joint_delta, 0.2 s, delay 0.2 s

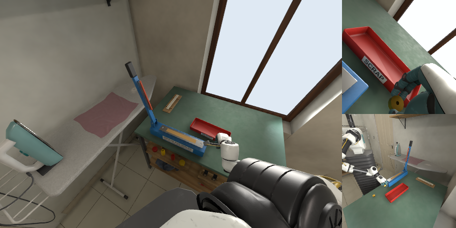R joints -44 49 104 -18 -48 99, 252 -515 82, 10 -12 -99, 65 -74 16, 19, tips 14 29 124, 24 62 125, 6 64 125, -10 43 56, -22 42 51. Torso joints 449. Base. Head -33 46. Camera 56 -49 792, 58 -37 -72, -54 -84 0

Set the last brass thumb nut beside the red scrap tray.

R554453396619531433485t502516496i499493498m499492497r500500500l500500500 B500500500
